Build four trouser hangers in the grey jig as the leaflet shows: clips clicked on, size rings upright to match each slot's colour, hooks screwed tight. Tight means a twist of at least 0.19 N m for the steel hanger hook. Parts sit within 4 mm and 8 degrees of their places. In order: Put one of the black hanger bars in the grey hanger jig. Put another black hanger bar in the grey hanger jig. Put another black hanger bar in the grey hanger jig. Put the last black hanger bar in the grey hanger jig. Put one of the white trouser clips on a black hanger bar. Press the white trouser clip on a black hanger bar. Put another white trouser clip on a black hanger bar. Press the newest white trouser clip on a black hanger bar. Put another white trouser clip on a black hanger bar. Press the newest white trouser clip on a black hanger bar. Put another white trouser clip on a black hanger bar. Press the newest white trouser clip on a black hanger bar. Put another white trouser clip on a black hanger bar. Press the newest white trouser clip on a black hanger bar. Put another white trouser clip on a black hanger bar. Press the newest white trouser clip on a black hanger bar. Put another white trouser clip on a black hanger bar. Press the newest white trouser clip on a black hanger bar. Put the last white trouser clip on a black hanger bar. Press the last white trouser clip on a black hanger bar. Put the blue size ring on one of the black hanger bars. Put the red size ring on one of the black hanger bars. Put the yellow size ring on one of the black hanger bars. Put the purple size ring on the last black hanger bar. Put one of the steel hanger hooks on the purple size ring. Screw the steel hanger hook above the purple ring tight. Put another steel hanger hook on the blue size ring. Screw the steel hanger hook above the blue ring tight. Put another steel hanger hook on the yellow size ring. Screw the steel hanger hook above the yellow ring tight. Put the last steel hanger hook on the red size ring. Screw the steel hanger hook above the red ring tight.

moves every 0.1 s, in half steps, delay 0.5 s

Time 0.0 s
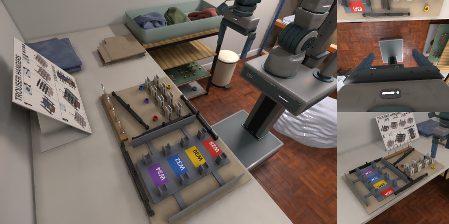C549 R561588409500600500447500585110e635494441

hold
B504500495
B514500482
B529499464
R496502499 B543498446
R494502501 B553497434
B558496428
B559496428
B555497433
B546497445
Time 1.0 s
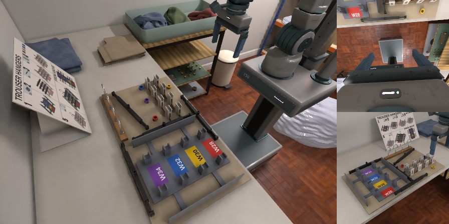C549 R552588411499600500452500588110e630494439

B534498458
B519499477
hold
R504498498
hold
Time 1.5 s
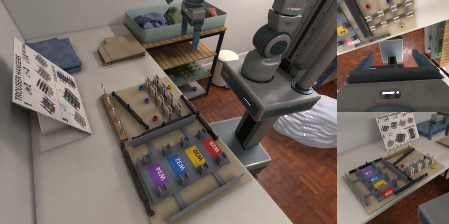C549 R522588423500600500472500596110e603494434

hold
hold
hold
R486504492500496500460 B500500500
R469510481500494500460
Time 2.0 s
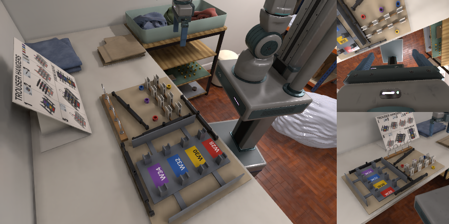C549 R513588429499600500480500598110e593494433

R439520461500486500460
R416532446500480500460
R400550433500476500500
R397564434500474500500
R401580435499474502500
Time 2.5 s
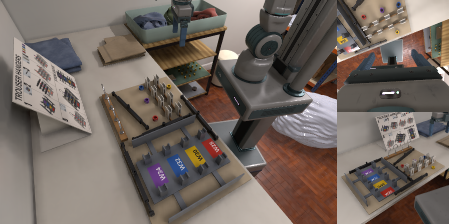C549 R511588428500600500478500598089e593494433

R408592439499474502500
R414602444499472502500
R419608448499472502500
R424612452499472502500
R428616455500474503500
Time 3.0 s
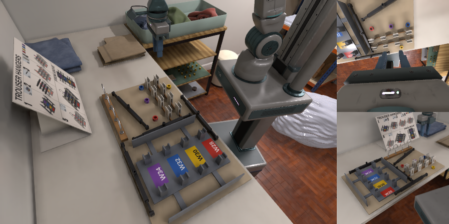C549 R492598415500600500463500593034e569499428

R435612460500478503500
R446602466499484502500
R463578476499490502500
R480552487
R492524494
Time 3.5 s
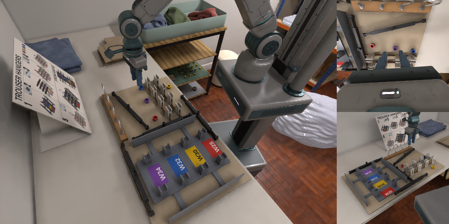C549 R469626399501600500440501580034e541516421

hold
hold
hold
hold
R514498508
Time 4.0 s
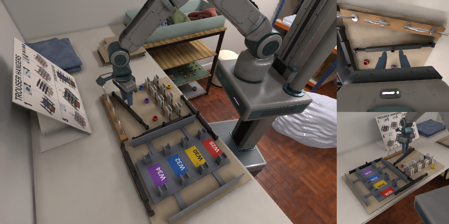C549 R459646392500600499433500574034e526533416

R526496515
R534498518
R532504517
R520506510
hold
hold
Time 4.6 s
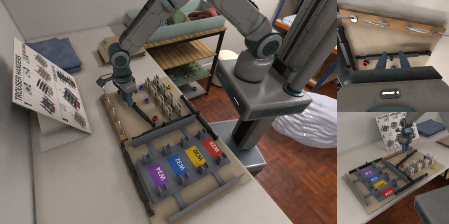C549 R460647393500600499433500574034e525533416

hold
R500514500
R500526500
R500534500
R500528500502500501466
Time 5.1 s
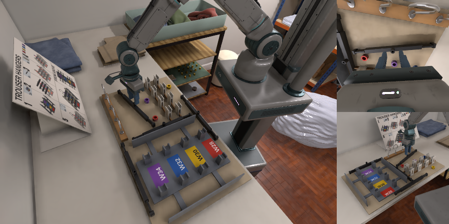C549 R466647396499600499433500574034e528530418

R500518500
hold
hold
R501504498
R500492500
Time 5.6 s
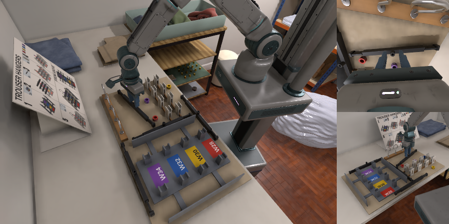C549 R466652396500600499433500574031e526532418

R501472498
R504438491
R509414474500502500500
R521422436501506498500
R532450399501510498500
R542478373501510498500
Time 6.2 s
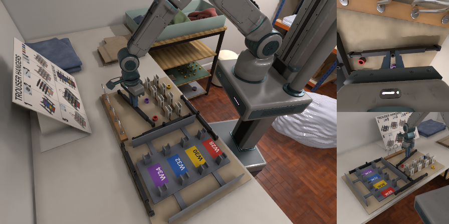C549 R466653396499600500433499574013e526533417

R543492369500510500500
R541498370498510499500
R540500369497510500500
R543500369500512500500
R544500367500512500500
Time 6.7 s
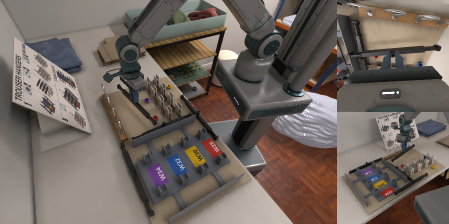C549 R470637384499600500435499576013e534525412

R541498368500510500500
R540500372499510502500
R540500379499510502500
R535502391500510500500
R525504421
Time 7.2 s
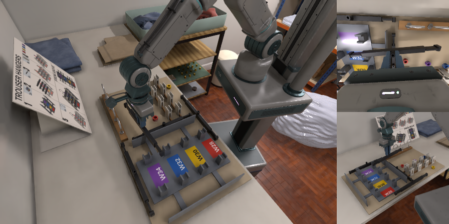C549 R481636352500600500443500582013e539527395

R515506451
R507504478497502500500
hold
hold
hold
